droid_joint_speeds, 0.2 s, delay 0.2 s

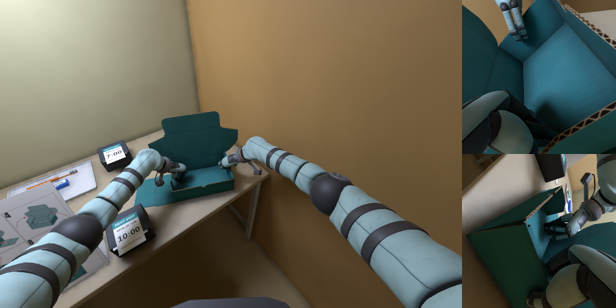R joints 67 15 -61 37 113 -47 -83, 638 -9 860, 49 5 -87, -11 99 -1, 8, tips 8 30 105, 17 50 104, 4 51 104. L joints 48 25 -26 50 80 -66 -32, 610 201 815, 5 9 -99, -58 81 5, 1, tips 11 -28 104, 17 -39 105, 4 -43 101. Torso joints 305. Base. Head -2 40. Camera 115 -2 1438, 72 -3 -69, -3 -100 0

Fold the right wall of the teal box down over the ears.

[0.38, 0.37, -0.85, 0.91, -1.22, 0.60, 2.82, 0.62, 0.011, -0.056, -0.003, 0.000, 0.040, 0.005, 0.000, 0.033, 0.005, 0.09, 0.25, 0.02, 0.58, 0.17, -0.52, 0.63, 0.69, 0.007, 0.055, 0.003, 0.002, -0.076, -0.006, 0.000, -0.060, 0.013, 0.000, 0.000, 0.000, 0.00, 0.00, 0.00]
